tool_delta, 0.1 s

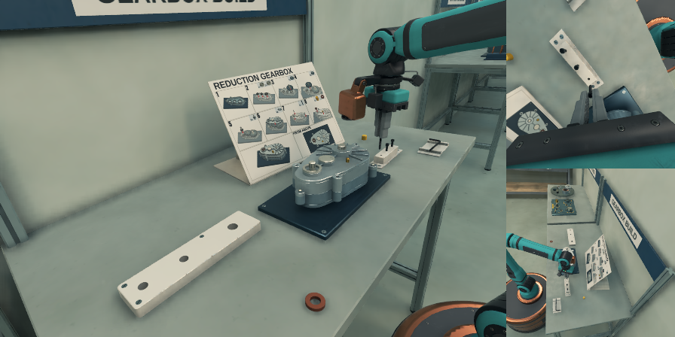R 333 286 783, 0 100 0, 37 0 -93, 8. Camera 382, -4 42 91, 100 8 0

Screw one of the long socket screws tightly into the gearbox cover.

R466506470500500477492
